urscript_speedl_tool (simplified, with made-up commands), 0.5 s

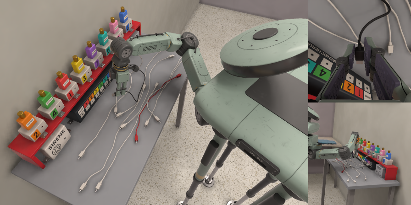R -168 813 680, -15 99 -7, 41 0 -91, 16. Base. Camera 894, 0 80 60, 100 0 0

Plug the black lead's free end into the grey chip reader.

speedl(in_tool([0.197, -0.139, -0.033, 0.08, 0.00, 0.50]), a=5)
rq_move(255)
set_base([0.000, 0.000, 0.000])
